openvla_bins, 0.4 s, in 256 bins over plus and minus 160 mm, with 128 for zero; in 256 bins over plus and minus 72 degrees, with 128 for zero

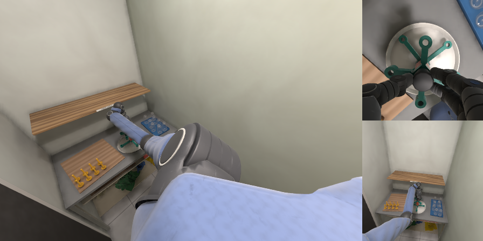R -513 88 1156, 0 77 63, 99 -7 9, 28, tips 0 -27 175, 15 22 178, -15 24 178. Base. Head -77 38. Camera 1759, 0 -78 -62

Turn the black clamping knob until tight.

128 125 125 127 123 124 55 128 108 135 128 147 135 128 149 135 128 128 128 128 128
